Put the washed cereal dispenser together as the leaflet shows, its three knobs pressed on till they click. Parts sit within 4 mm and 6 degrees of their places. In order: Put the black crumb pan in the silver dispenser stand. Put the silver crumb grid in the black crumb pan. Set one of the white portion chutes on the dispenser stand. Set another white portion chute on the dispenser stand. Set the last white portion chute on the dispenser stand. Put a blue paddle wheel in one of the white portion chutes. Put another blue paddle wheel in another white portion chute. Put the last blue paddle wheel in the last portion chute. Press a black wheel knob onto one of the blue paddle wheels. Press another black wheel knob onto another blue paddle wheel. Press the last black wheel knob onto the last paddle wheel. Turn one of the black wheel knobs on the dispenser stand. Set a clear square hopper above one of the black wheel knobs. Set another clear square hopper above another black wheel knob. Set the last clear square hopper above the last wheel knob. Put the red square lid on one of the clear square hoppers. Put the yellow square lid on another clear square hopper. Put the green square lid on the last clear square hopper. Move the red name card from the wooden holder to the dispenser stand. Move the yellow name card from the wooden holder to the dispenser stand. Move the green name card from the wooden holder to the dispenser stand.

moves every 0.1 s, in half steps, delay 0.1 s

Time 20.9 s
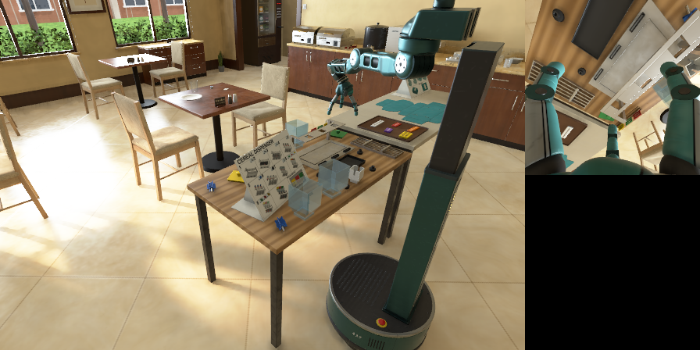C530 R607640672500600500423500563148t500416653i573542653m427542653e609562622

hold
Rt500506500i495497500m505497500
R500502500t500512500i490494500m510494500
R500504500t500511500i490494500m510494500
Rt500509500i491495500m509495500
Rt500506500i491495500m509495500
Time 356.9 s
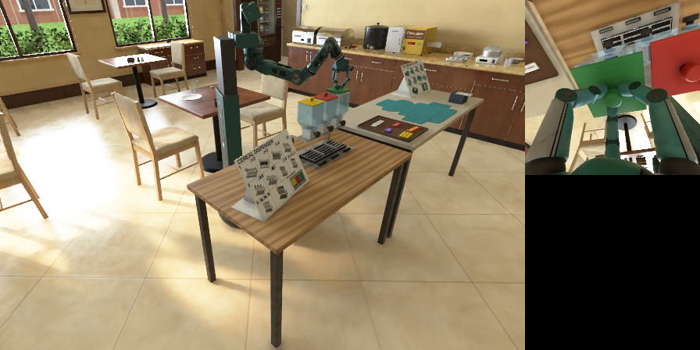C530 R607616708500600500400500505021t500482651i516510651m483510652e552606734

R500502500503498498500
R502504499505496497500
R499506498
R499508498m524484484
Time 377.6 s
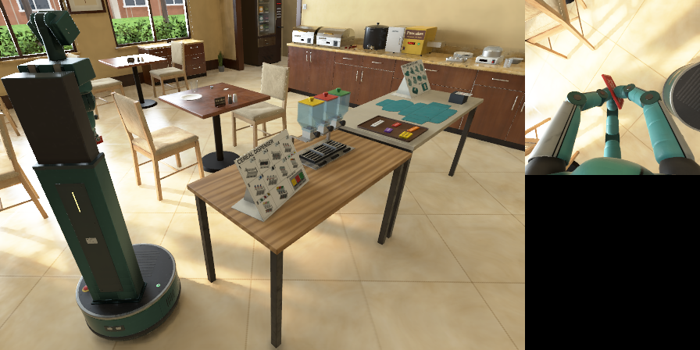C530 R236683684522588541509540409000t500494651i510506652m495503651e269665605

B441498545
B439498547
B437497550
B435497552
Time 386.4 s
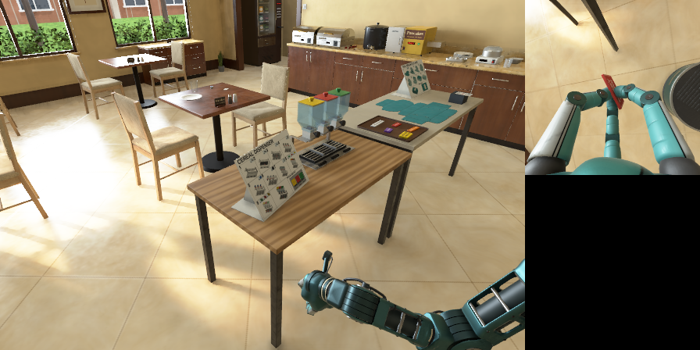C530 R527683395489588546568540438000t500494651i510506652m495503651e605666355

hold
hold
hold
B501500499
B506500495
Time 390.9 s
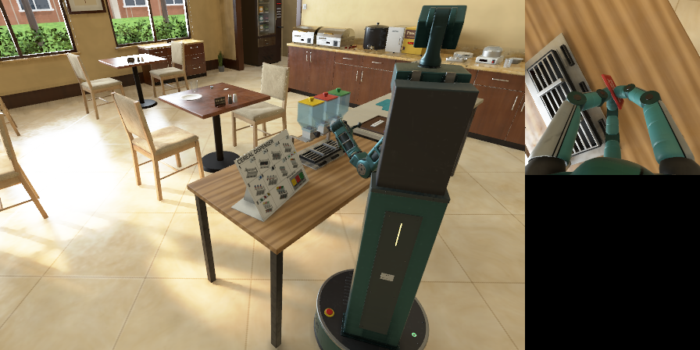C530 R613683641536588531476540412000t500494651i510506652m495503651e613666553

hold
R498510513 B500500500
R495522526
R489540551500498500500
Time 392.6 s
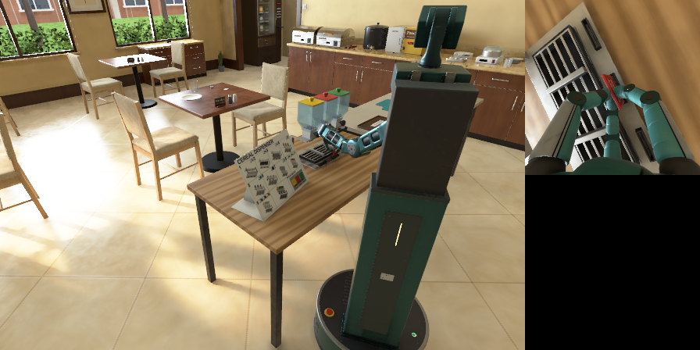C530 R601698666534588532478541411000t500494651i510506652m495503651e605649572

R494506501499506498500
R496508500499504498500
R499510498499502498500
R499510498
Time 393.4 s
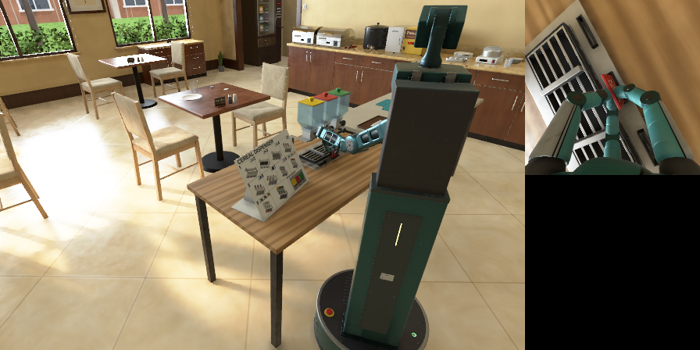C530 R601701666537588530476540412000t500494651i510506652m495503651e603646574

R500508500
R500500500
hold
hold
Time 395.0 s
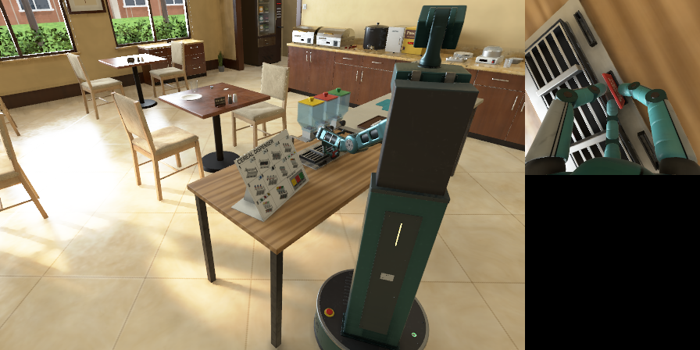C530 R601703666537588530476540412022t500480653i517510652m484509652e603646574

Rm501500500
hold
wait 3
R500486500t500495500i504502500m496502500
R499468498t500494500i505503500m495503500
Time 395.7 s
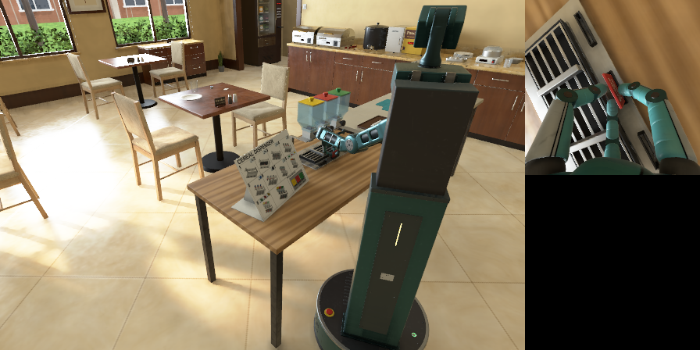C530 R601702666537588530476540412021t500481652i516509652m484509652e603646574

R500454496
R497450490499500503500
R490458471499500510500
R478470448500502519500
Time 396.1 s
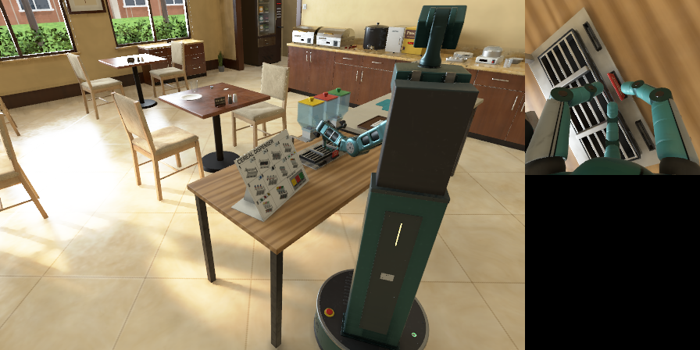C530 R600692664535589530475540412032t500475652i521512652m479512652e603648572

R463488419501502525500
R449502400500500531500
R441510391499498533500
R437512391499498533500
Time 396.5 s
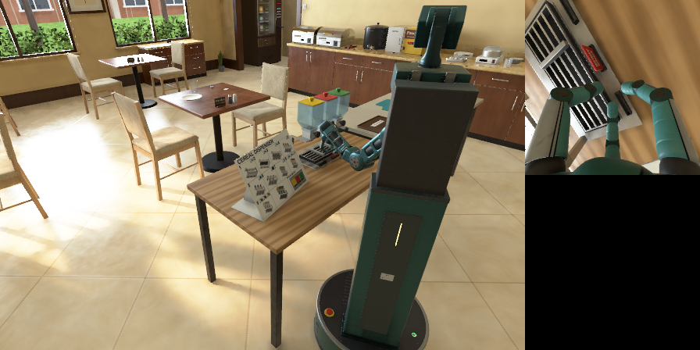C530 R590690646516594531467535412032t500475652i521512652m479512652e606659559

R433514393497498530500
R430512395498496527500
R426508397497494525500
R425504398495494526500
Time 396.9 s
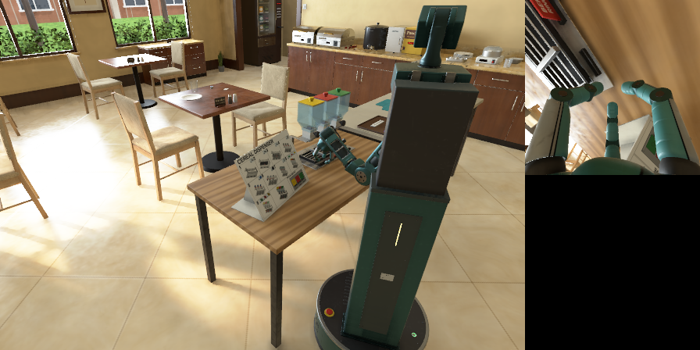C530 R574692622494595531463527411032t500475652i521512652m479512652e609668543

R421500400497494525500
R418496402496492524500
R417492405496490524500
R417490405496490524500
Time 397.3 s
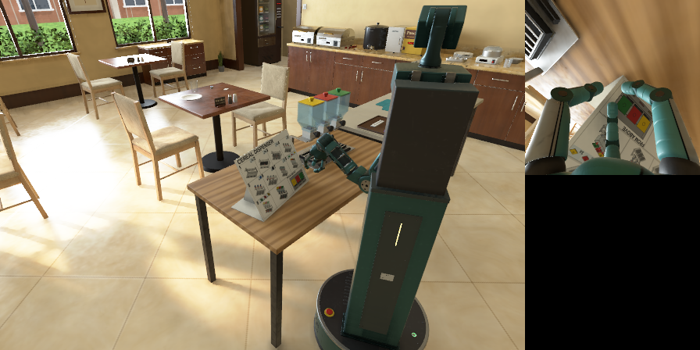C530 R556691601475593528464518408032t500475652i521512652m479512652e610672533

R419490404497490525500
R419490404498490527500
R420492401497490530500
R422492402497490530500
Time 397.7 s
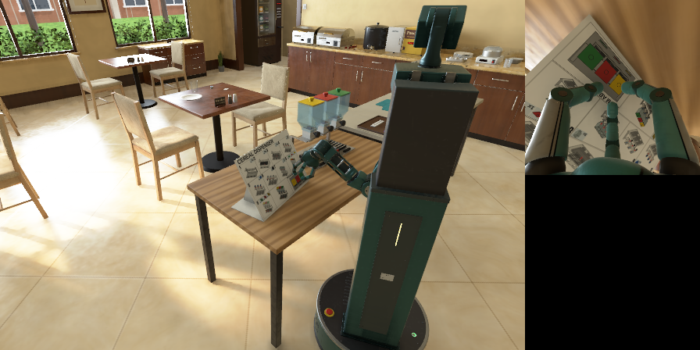C530 R538689579456586525468511406032t500475652i521512652m479512652e610673525

R432494410499490529500
R444498422498492527500
R460500442498496520500
R477500465498498513500
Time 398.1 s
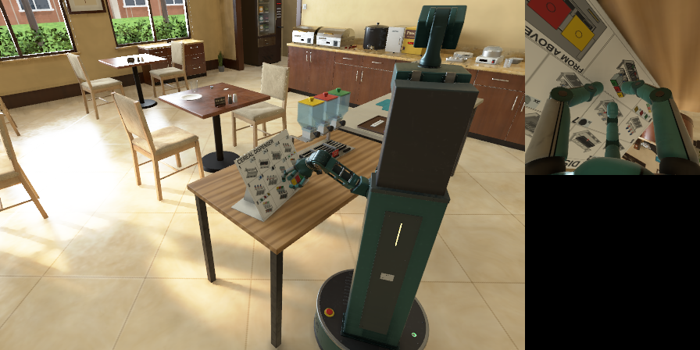C530 R523688561438575521473504404033t500475652i521512652m479512652e612674519

R489500486499498505500
hold
hold
R500500500
hold
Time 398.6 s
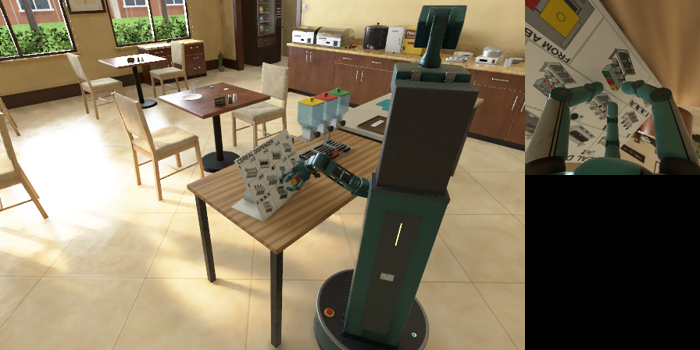C530 R521688558435573520473503404033t500475652i521512652m479512652e612674518

B498500498
B495500495
B491500491
B487500487
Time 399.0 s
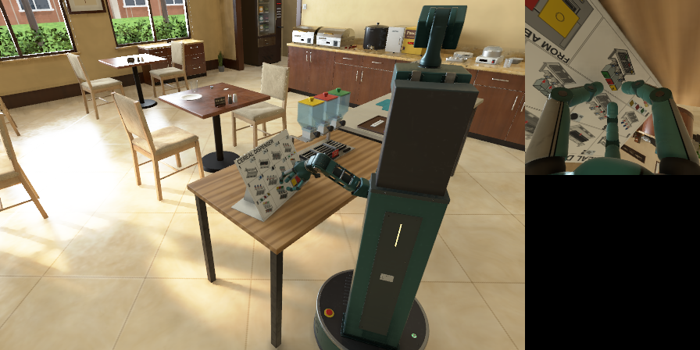C530 R521688557435573520473502404033t500475652i521512652m479512652e612674517

B483500483
B479500480
B475501476
B472501473
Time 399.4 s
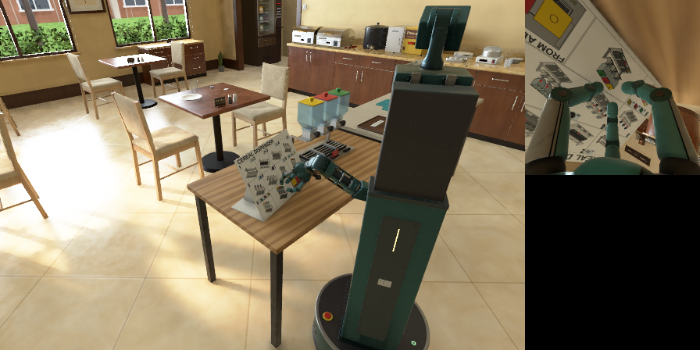C530 R521688555436573524468502405033t500475652i521512652m479512652e611674511

B469501471
R500500500 B465501469
B461501465
B458502462
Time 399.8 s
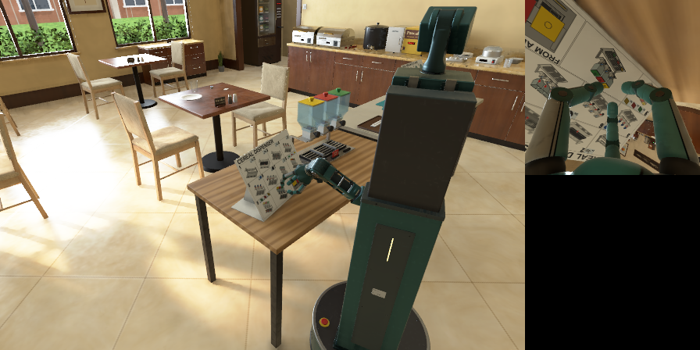C530 R522688550438573529459502409033t500475652i521512652m479512652e607674500

B456502459
B453502458
B449502455
R500500500 B446503452
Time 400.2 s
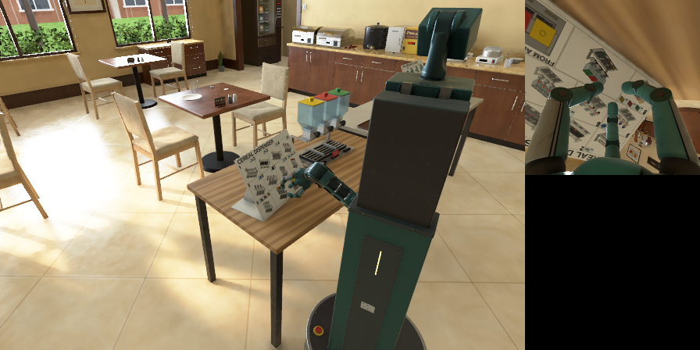C530 R522688544443573537448502415033t500475652i521512652m479512652e601674483

B444503449
B442503448
B439503447
B437504444
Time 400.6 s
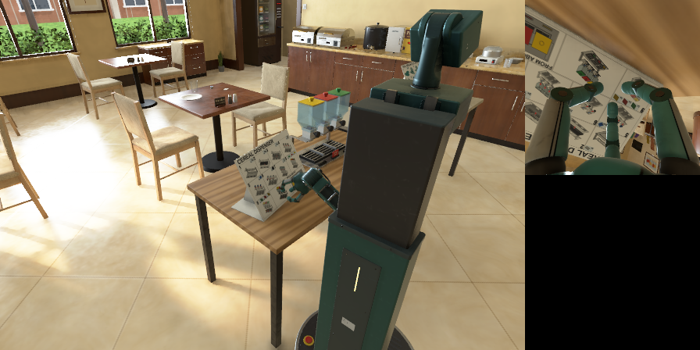C530 R522688537449573546435502424033t500475652i521512652m479512652e590674465

B435504442
B433504442
B431504441
B430504438
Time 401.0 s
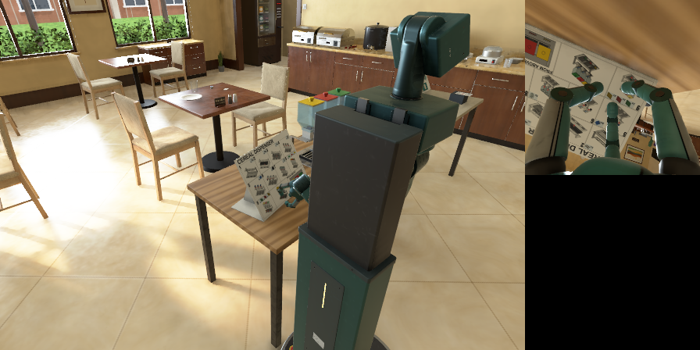C530 R519688528459573554422502437033t500475652i521512652m479512652e573674445

B429505437
B428505436
B428505437
B427505436
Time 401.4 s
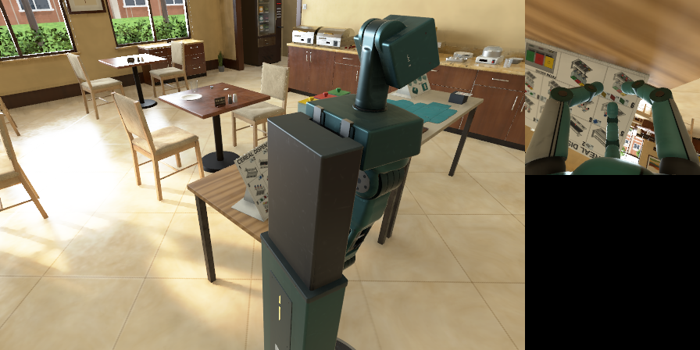C530 R515688519470573562411502454033t500475652i521512652m479512652e551674427

B426505435
B425505434
B425505434
B425505434
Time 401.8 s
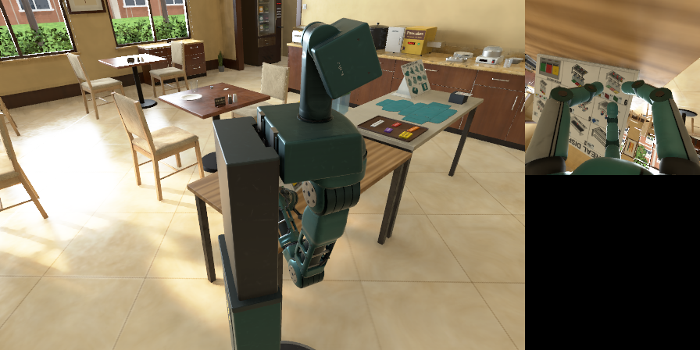C530 R508688511484573566404502473033t500475652i521512652m479512652e525674414

B426505435
B427505435
B427505436
B428505437
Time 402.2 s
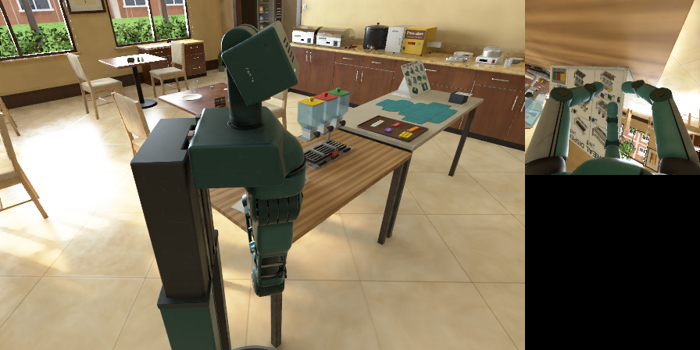C530 R500688505498573568400503494033t500475652i521512652m479512652e497674406

B429505438
B430505439
B432505441
B433504443
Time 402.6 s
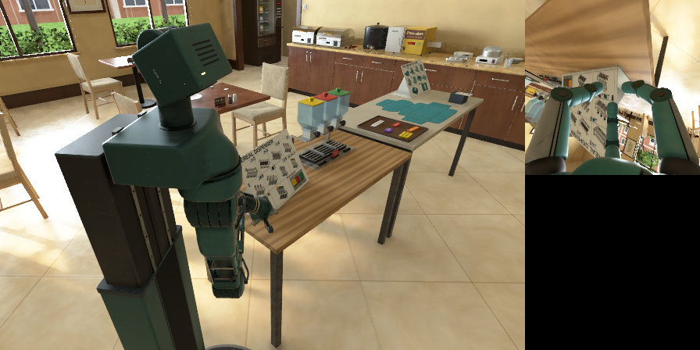C530 R492688500511573567401503514033t500475652i521512652m479512652e468674404

B435504445
B437504446
B439504448
B441503452
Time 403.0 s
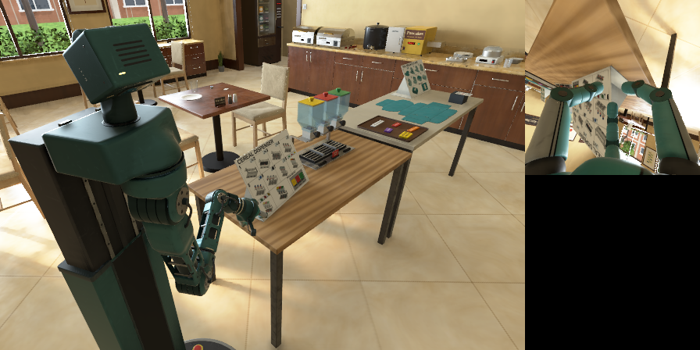C530 R484688497523573564405503532033t500475652i521512652m479512652e442674407

B444503455
B447503456
B450502458
B452502462
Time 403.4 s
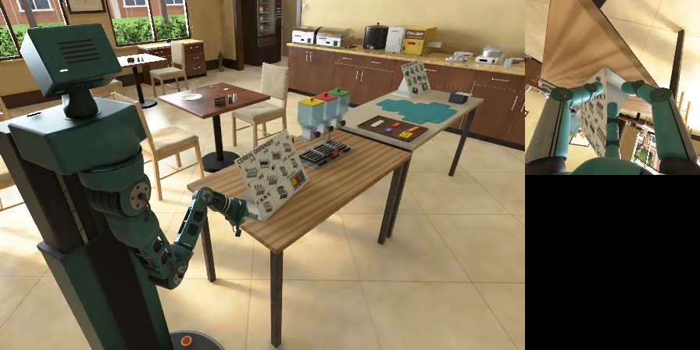C530 R476688497533573560411503546033t500475652i521512652m479512652e421674414

B455502464
B458501467
B461501470
B465501471
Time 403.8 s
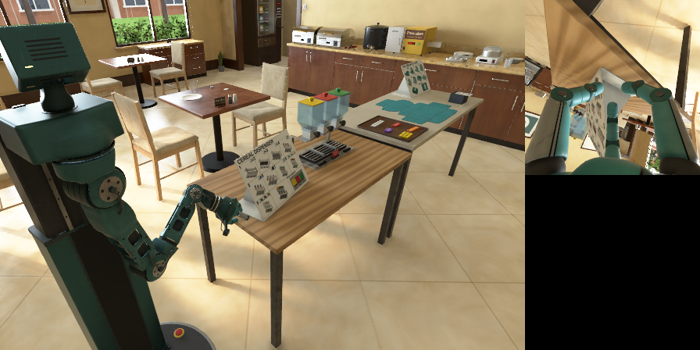C530 R470688497540573555417503556033t500475652i521512652m479512652e405674422

R500500500 B468501474
B472500478
B475500482
B479500483
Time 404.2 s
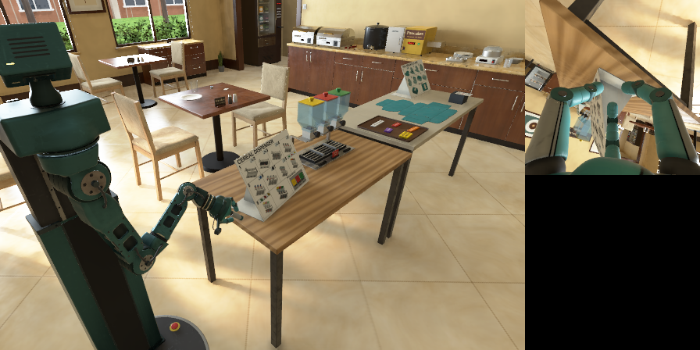C530 R465688498545573552423503563033t500475652i521512652m479512652e393674429

B483500486
B486500488
B490500491
R500500500 B494500493
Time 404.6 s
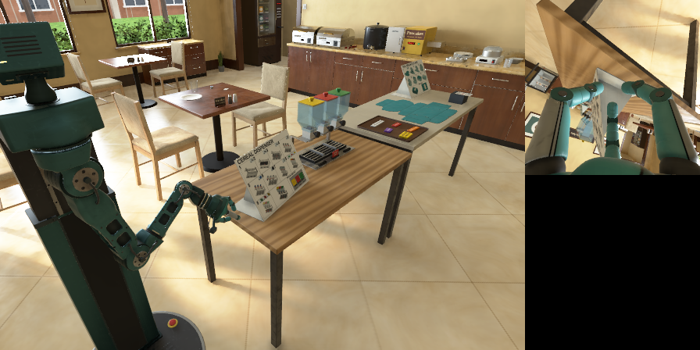C530 R463688499547573550425503566033t500475652i521512652m479512652e388674434

B497500496
B498500496
B496500495
B492500492
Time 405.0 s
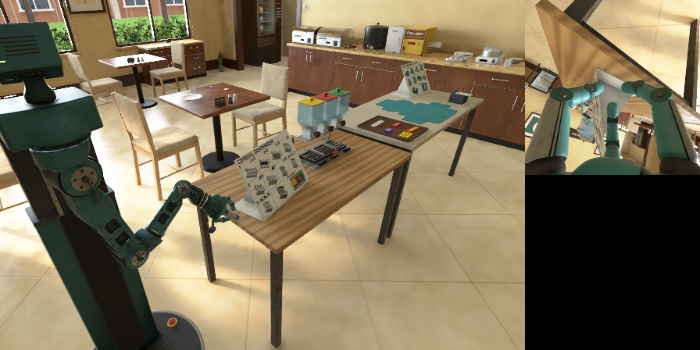C530 R462688499547573549426502567033t500475652i521512652m479512652e386674435

B488500490
B484500488
B481500486
B477500484
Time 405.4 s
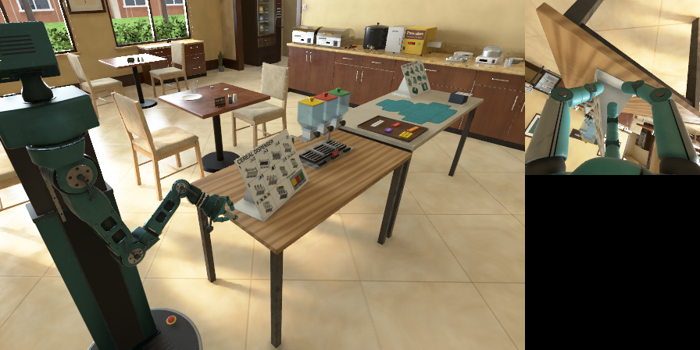C530 R460688500549573548428502570033t500475652i521512652m479512652e383674437

B474500482
B471500479
B467500476
R500500500 B464501472
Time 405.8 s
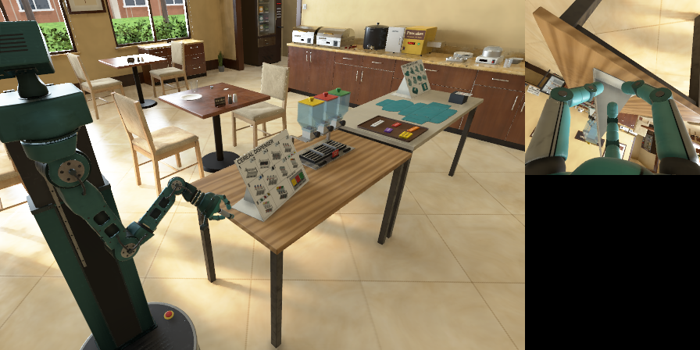C530 R456688502552573545433502574033t500475652i521512652m479512652e375674444

B461501469
B458501468
B455501466
B452501463
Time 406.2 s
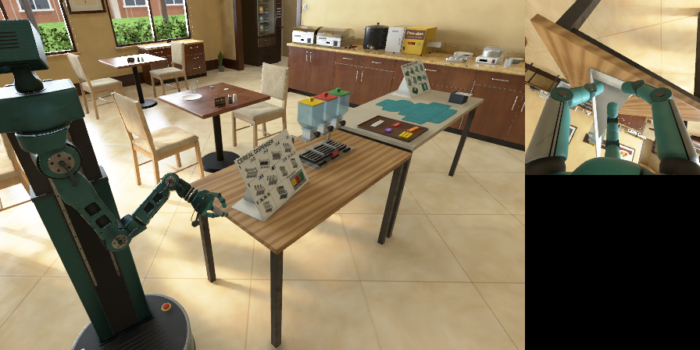C530 R450688506556573539440502580033t500475652i521512652m479512652e365674456

B449502461
B447502458
R500500500 B444502457
B442502455
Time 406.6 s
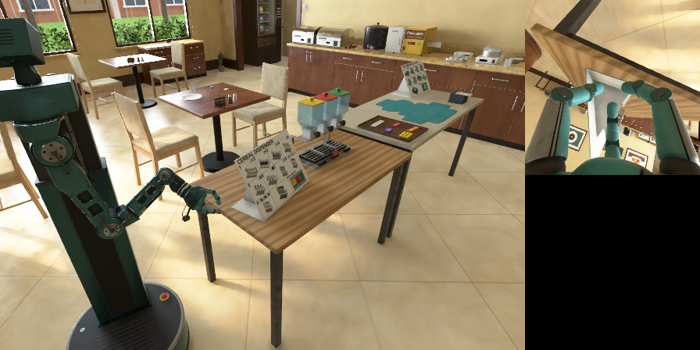C530 R443688511560573532451502587033t500475652i521512652m479512652e352674472

B440503453
B438503452
B435503452
B434503450
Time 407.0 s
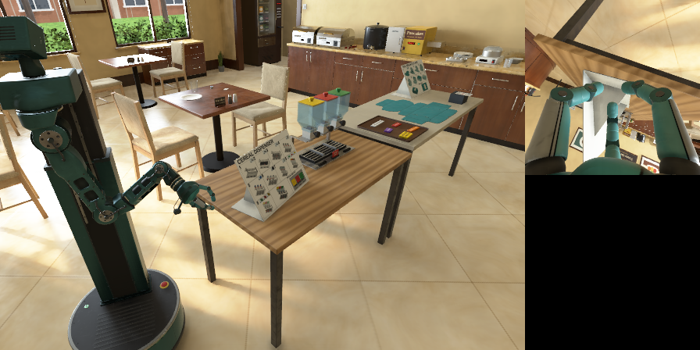C530 R436688519564573523464502593033t500475652i521512652m479512652e340674493

B432503448
B431504447
B430504445
B429504446
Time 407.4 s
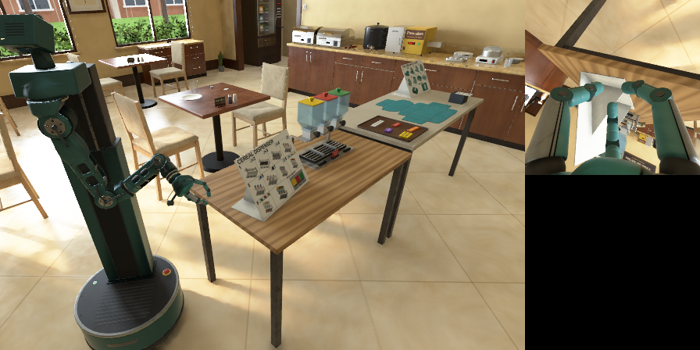C530 R429688528567573512480503598033t500475652i521512652m479512652e331674518

B427504446
B426504445
B426504444
B426504443
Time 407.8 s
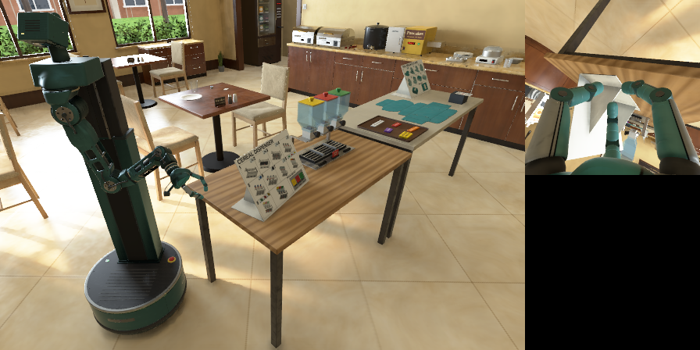C530 R424688540568573500497502600033t500475652i521512652m479512652e325674547

B426504443
B425505443
B425505443
B426504445
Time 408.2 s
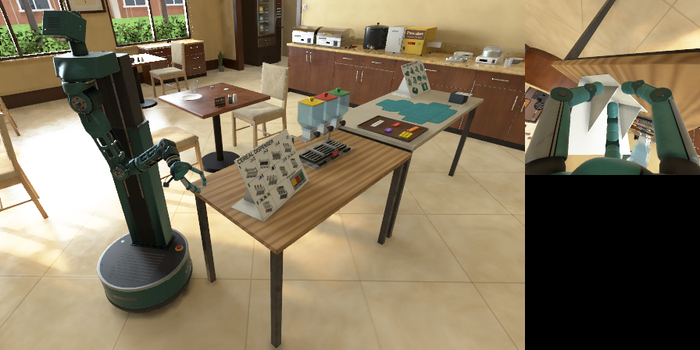C530 R420688552567573488515502599033t500475652i521512652m479512652e324674577

B426504446
B426504444
B428504445
B429504446
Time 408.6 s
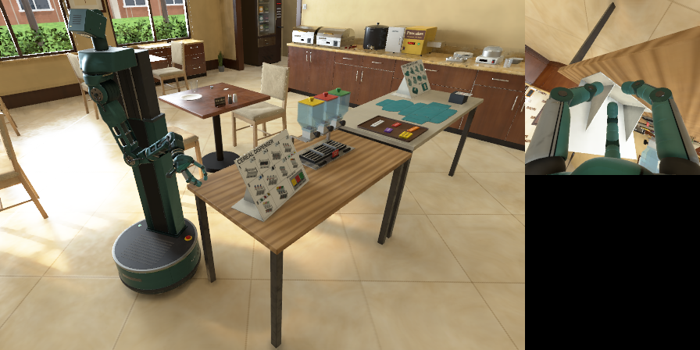C530 R419688566564573476532503595033t500475652i521512652m479512652e329674607

B430504447
B430504448
B432504450
B434504452
